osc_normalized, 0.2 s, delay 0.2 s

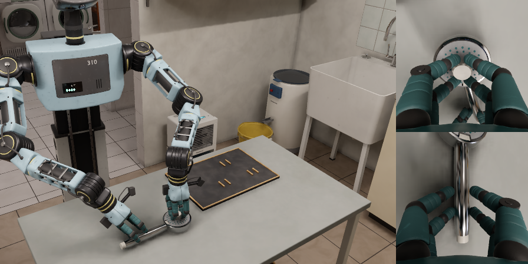R 580 28 32, 24 55 -80, 92 14 37, 21, tips 19 -18 131, 19 18 131, -19 19 131, -19 -18 131. L 565 171 46, 0 0 -100, 99 -12 0, 3, tips 19 10 131, 19 -10 130, -19 -9 130, -19 10 131. Base. Camera 1518 -270 932, -77 41 -48, 45 89 3

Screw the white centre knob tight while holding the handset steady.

[0.000, 0.000, 0.000, 0.000, 0.000, 0.000, 0.63, 0.000, 0.000, 0.000, 0.000, 0.000, 0.000, 0.000, 0.000, 0.000, 0.000, 0.000, 0.000, 0.001, -0.002, 0.000, -0.001, 0.003, -0.002, 0.57, 0.000, 0.011, -0.003, 0.000, -0.011, -0.003, 0.000, -0.012, 0.000, 0.000, 0.009, -0.002, 0.000, 0.000, 0.000]
